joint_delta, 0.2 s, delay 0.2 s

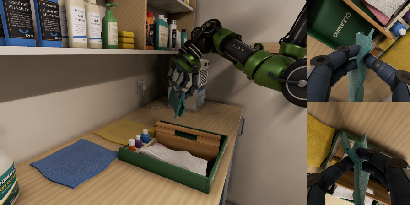R joints -4 10 106 18 -77 155, 580 -154 226, 5 2 -100, -86 -50 -5, 3, tips 0 -13 144, 12 4 146, -12 10 145. L joints -37 10 106 -37 -92 -122, 502 -10 227, 8 -3 -100, 88 48 5, 1, tips 0 14 144, 12 -4 146, -12 -5 145. Torso joints 832. Base. Camera 300 656 386, 43 -86 -27, -89 -45 2

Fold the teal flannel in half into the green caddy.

R417514496506464452497t500511496i500490495m500496498 L510431597473408593499t500489495i500509496m500506497 B500500500
